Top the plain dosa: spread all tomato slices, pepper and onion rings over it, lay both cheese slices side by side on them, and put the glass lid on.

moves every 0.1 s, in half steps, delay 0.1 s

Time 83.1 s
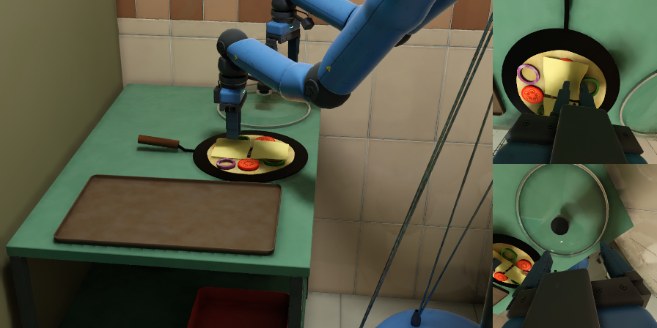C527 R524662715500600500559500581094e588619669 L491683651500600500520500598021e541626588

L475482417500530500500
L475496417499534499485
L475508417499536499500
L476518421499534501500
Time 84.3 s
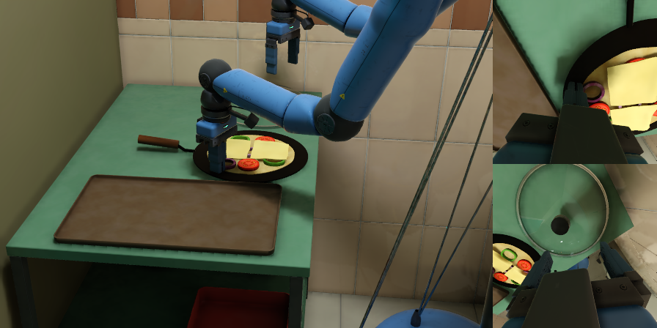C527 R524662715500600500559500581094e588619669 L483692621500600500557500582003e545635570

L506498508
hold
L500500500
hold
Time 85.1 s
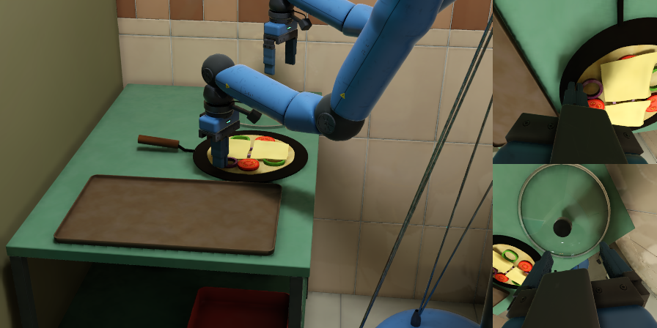C527 R522663715500600500558500581084e586618669 L484688622500600500557500582003e545635570

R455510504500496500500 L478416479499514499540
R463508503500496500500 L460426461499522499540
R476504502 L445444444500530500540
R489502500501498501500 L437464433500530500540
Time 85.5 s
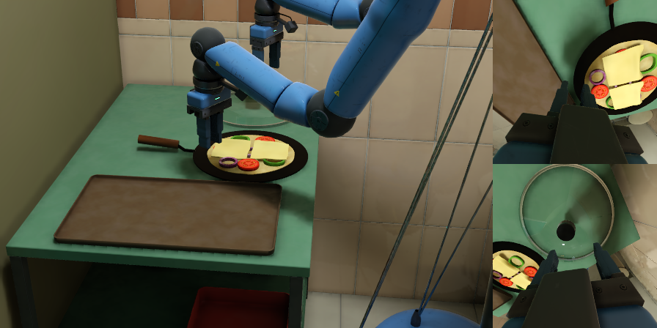C527 R512665716501600500556500583070e579610672 L476671614500600500570500571042e539633570

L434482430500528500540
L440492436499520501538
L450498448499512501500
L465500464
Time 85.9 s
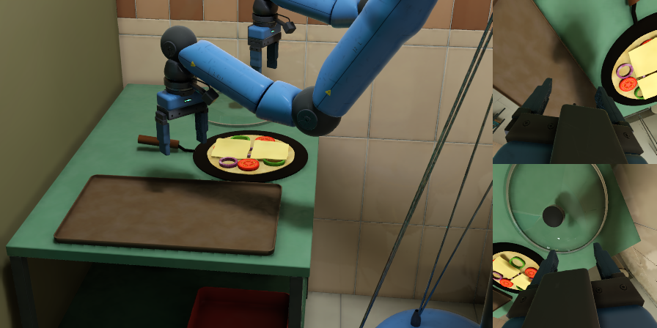C527 R512665716500600500555500583070e579610672 L462668600500600500581500559094e532631566

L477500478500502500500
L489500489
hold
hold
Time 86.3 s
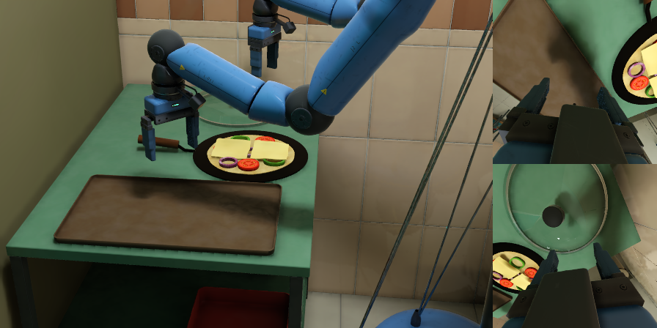C527 R512665716500600500555500583070e579610672 L459668597500600500581500558094e530630565

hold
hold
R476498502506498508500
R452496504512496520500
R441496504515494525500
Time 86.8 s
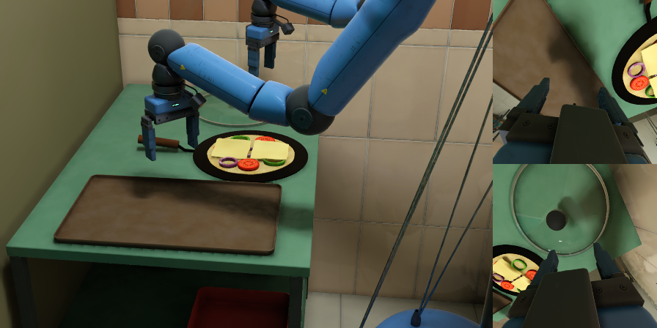C527 R507665717493600504554500584070e578610671 L459668597500600500581500559094e530630565

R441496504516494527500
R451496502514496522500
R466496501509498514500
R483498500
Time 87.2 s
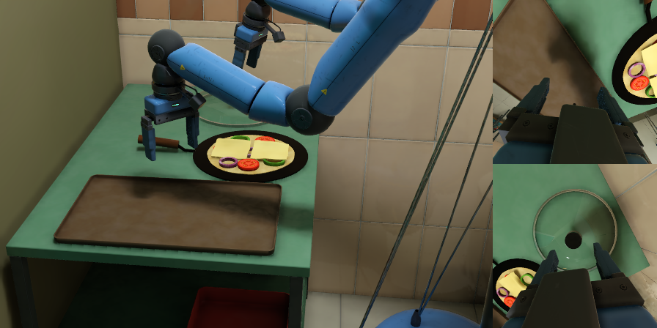C527 R496665717477596513551500586070e578612668 L459668597500600500581500559094e530630565

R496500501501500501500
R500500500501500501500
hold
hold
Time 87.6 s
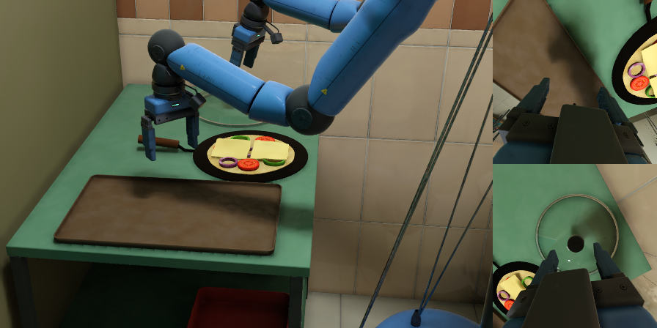C527 R495665717476596514551500586070e578612668 L459668597500600500581500559094e530630565

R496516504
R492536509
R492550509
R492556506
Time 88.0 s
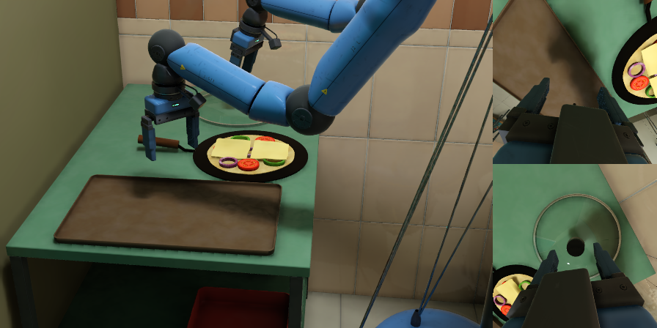C527 R494672719476596514551500586070e576609669 L459668597500600500581500559094e530630565

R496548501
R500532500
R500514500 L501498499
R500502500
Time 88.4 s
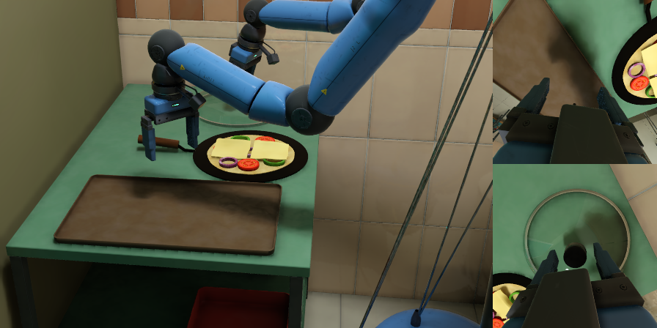C527 R493679719476596514551500586070e574606670 L459668597500600500581500559094e530630565

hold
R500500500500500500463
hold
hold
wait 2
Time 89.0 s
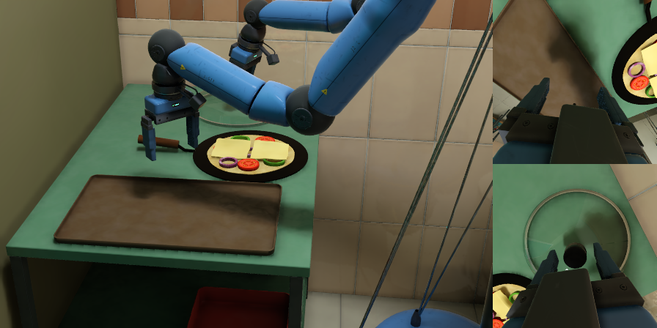C527 R493679719476596514551500586065e574606670 L459668597500600500581500559094e530630565

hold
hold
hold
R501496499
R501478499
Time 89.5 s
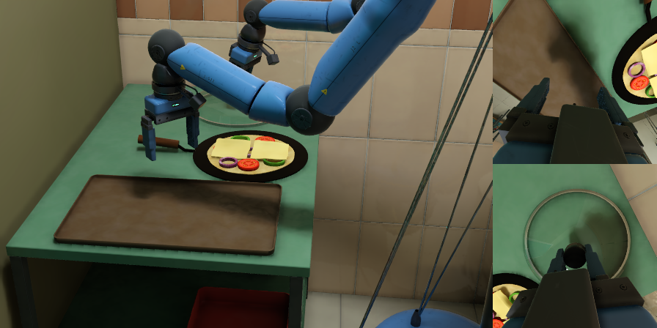C527 R493679719476596514551500586039e574606670 L459668597500600500581500559094e530630565

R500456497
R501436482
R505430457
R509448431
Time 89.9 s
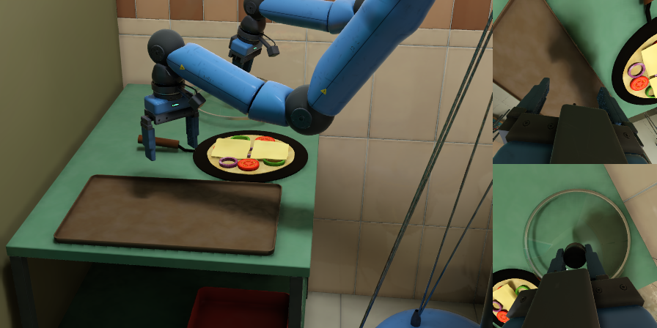C527 R494670716477596514551500586039e577612666 L459668597500600500581500559094e530630565

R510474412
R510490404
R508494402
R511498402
